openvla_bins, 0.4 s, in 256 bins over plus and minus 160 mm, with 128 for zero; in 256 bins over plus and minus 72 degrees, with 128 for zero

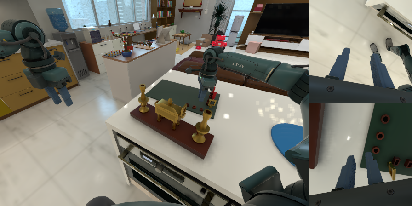R 236 -28 620, 0 79 61, 10 -61 79, 19. L -324 -6 431, 0 79 61, 97 14 -18, 38. Base. Head -22 38. Camera 485, 0 -79 -62

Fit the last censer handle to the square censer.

142 127 137 128 129 129 45 128 128 128 128 128 128 89 128 128 128 128 128
